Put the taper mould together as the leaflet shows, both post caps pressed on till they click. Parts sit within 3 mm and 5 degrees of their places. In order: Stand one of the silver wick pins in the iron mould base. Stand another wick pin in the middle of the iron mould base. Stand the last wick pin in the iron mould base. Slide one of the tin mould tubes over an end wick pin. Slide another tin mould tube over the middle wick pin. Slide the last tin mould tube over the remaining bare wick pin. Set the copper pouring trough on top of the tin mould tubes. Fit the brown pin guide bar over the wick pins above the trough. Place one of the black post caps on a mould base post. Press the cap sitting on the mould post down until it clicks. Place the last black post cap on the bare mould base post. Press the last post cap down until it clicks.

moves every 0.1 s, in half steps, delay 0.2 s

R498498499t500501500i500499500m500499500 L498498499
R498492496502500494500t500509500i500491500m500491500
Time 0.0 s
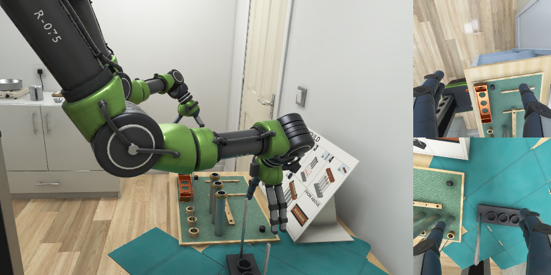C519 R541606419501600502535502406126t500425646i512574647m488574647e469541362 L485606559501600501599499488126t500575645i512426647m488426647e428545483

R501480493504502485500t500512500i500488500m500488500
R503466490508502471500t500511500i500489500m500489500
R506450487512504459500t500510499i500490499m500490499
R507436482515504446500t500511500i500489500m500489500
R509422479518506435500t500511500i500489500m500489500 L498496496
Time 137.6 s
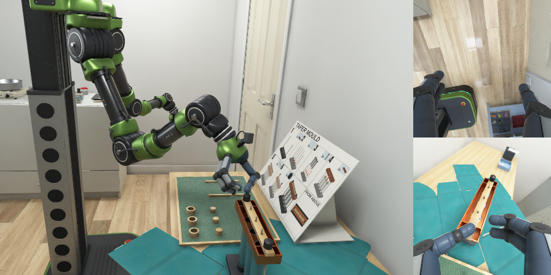C519 R526592415522566428418473450017t500483630i512517630m488517631e441597491 L456665737501600501599499489126t500575645i512426647m488426647e399604662

R426564528507444478500t500506499i500495500m500495500
R435576517509436476500t500505500i500495500m500495500
R457582499510434475500t500505500i500495500m500495500
R488582473511434473500t500505500i500495500m500495500
R515582448511436473500i500495500m500495500
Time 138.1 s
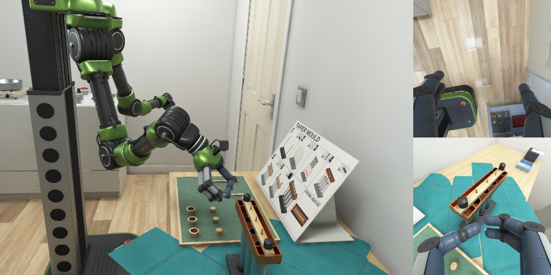C519 R515602420551565444437484424002t500491629i512510630m488510631e424604494 L456665737501600501599499489126t500575645i512426647m488426647e399604662

R531572435510442475500t500501499i500499499m500499499
R537562435507448478500t500503498i500498499m500497498
R532546444507458482500t500505497i500496498m500496498
R525534456506468487500m500496498
R517522472503480492500t500502500i500499500m500499500
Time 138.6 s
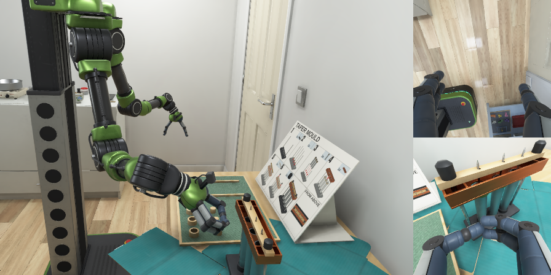C519 R520617410578557474471497404000t500495628i512506630m488506630e427597479 L456665737501600501599499489126t500575645i512426647m488426647e399604662

Rt500501500
hold
Rt500501500
hold
hold
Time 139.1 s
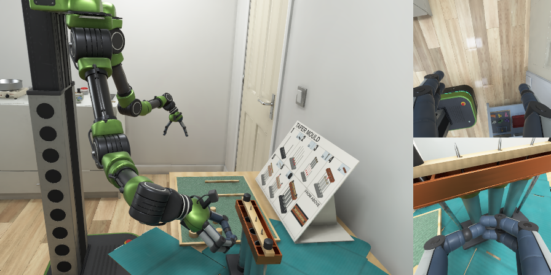C519 R523621406583554485482500402000t500496629i512505630m488505630e430592472 L456665737501600501599499489126t500575645i512426647m488426647e399604662

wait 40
R502498501
R506498502
R509498505
R511498506
R511498506
R509498505
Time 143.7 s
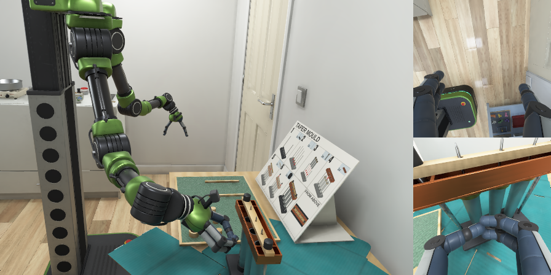C519 R524621406583554485482500402000t500496629i512505630m488505630e431592472 L456665737501600501599499489126t500575645i512426647m488426647e399604662

R506498502
R504498501
R503498502
R503498502
hold
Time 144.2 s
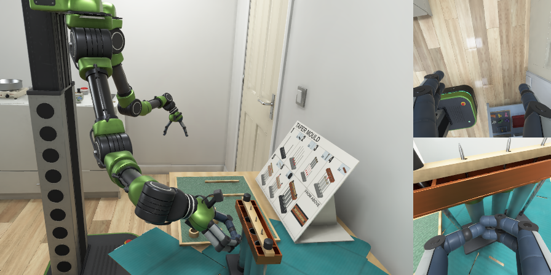C519 R526621407583554485482500402000t500496629i512505630m488505630e432592472 L456665737501600501599499489126t500575645i512426647m488426647e399604662

Rt500502499
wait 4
R500496500
hold
hold
R499498502
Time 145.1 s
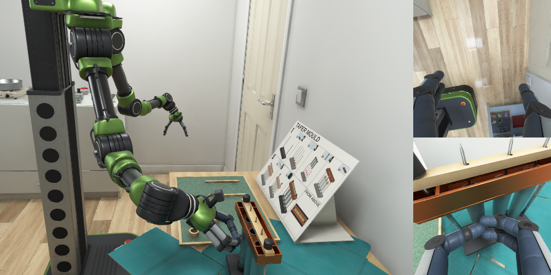C519 R526621407583554484482500402000t500496629i512505630m488505630e432592472 L456665737501600501599499489126t500575645i512426647m488426647e399604662

hold
hold
hold
Ri500498499
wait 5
R483496499500502500500t500499500i500500499m500500499
R466490501499506502500t500492500i500506500m500506500
R454474517498518506500t500486500i500513500m500513500
R448456540494532511500t500484501i500514501m500514501
R443438565492546517500t500488500
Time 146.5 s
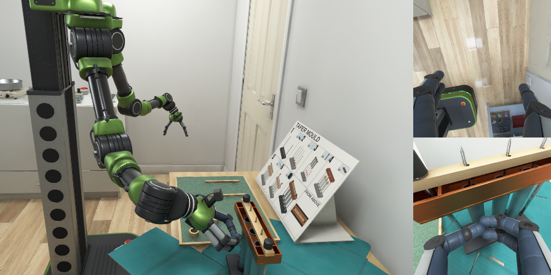C519 R524620407582554483480500402000t500493629i512508630m488508630e430594475 L456665737501600501599499489126t500575645i512426647m488426647e399604662

R445422579491556521500t500494500
R461412571490564523500i500502500m500502500
R483404553490570523500
R517404524490570523500
R544406496490570523500
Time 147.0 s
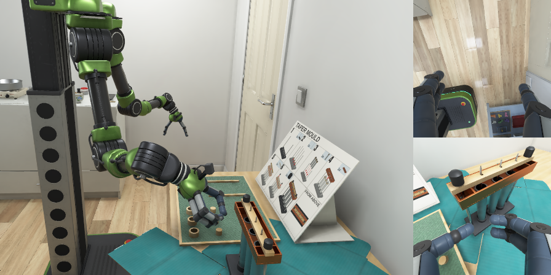C519 R514608418564563455450490414024t500479629i512520631m488520631e423604494 L456665737501600501599499489126t500575645i512426647m488426647e399604662

R560414479489564520500
R562428473492556517500
R549456480493542512500
R534480486495528509500
R516496492
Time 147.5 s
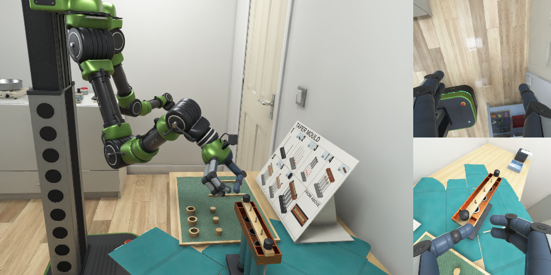C519 R523592416529566431421476444024t500479629i512520631m488520631e439598491 L457665737501600501599499489126t500575645i512426647m488426647e399604662

hold
hold
hold
hold
hold
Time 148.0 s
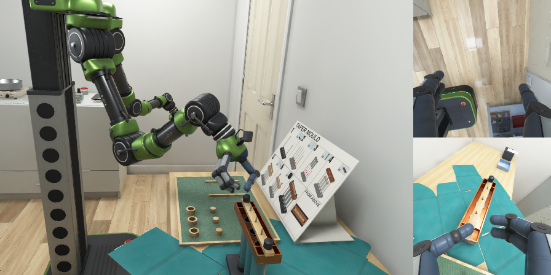C519 R526591415520566427417472452024t500479629i512520631m488520631e442597491 L456665737501600501599499489126t500575645i512426647m488426647e399604662

hold
R498500499
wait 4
R496504499
R497508498
R497512498
R498512499
R498512499
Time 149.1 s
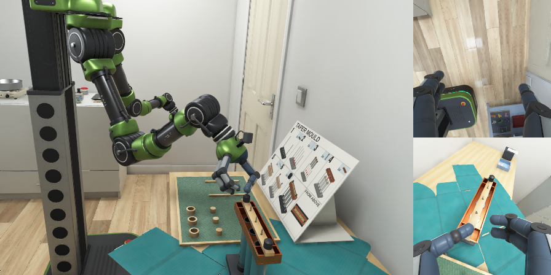C519 R526593415520566427417472452024t500479629i512520631m488520631e442597491 L456665737501600501599499489126t500575645i512426647m488426647e399604662

R498512499
R498516499t500499501
R498520499
R497522498t500497502
R497524498
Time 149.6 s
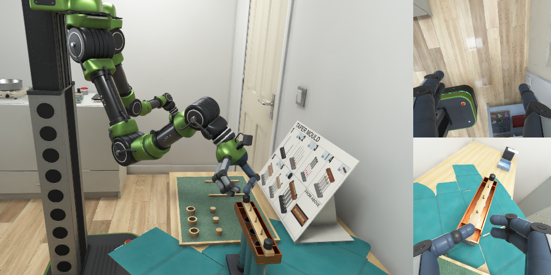C519 R526594415521565427417473452022t500481628i512520631m488520631e441597491 L456665737501600501599499489126t500575645i512426647m488426647e399604662

Rt500495503
hold
Rt500494504
Rt500493504
Rt500492505
Rt500491505
R497518498
R497506498t500490505
R496486499t500486505i500504500m500504500
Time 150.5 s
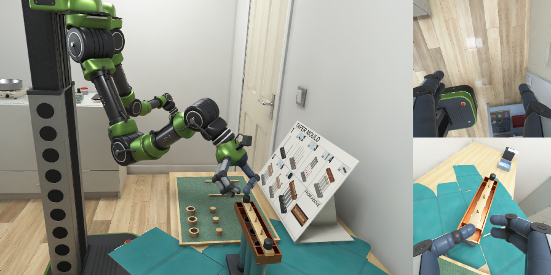C519 R526594415521565427417473452022t500481628i512520631m488520631e441598491 L456665737501600501599499489126t500575645i512426647m488426647e399604662

R492460504t500476504i500512500m500512500
R483436512t500470507i500515505m500515505
R458426533t500477505
R430432556t500498502m500507504
R409444573t500509499
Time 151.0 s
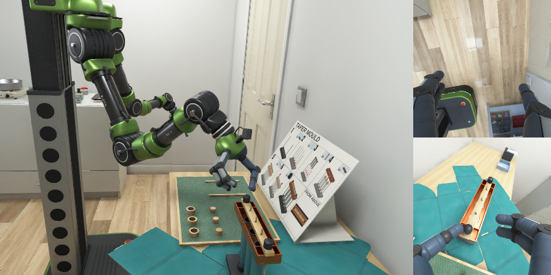C519 R524587416521566427417472451063t500453635i512533635m488533635e442596490 L457665737501600501599499489126t500575645i512426647m488426647e399604662

R402454578t500511499
R407462575t500507499
R419470566
R436476551
R452482538
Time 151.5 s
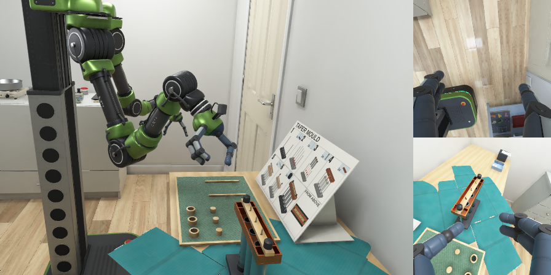C519 R507577431521565427417472451056t500462635i512535636m488536636e436601496 L456665737501600501599499489126t500575645i512426647m488426647e399604662

R469490524
R483494512
hold
hold
hold
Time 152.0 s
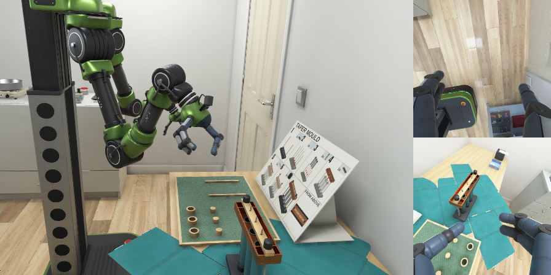C519 R501575436521566427417472452056t500463635i512535636m488536636e433603498 L456665737501600501599499489126t500575645i512426647m488426647e399604662

hold
hold
hold
hold
hold
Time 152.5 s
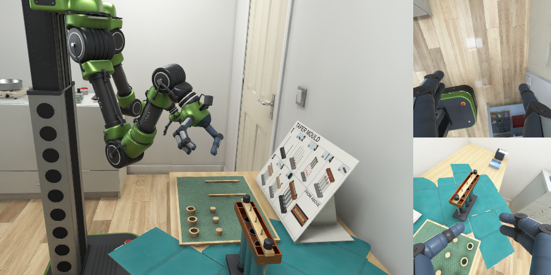C519 R501575436520566427417472452056t500463635i512535636m488536636e434603498 L456665737501600501599499489126t500575645i512426647m488426647e399604662

hold
hold
hold
hold
hold
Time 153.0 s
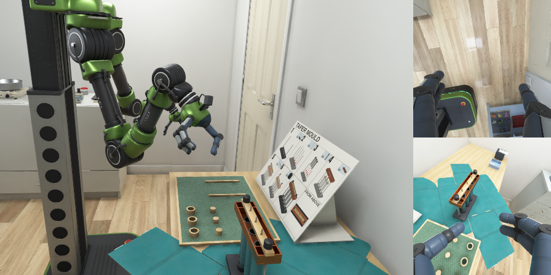C519 R501575436520566427417472452056t500463635i512535636m488536636e434603498 L456665737501600501599499489126t500575645i512426647m488426647e399604662

done
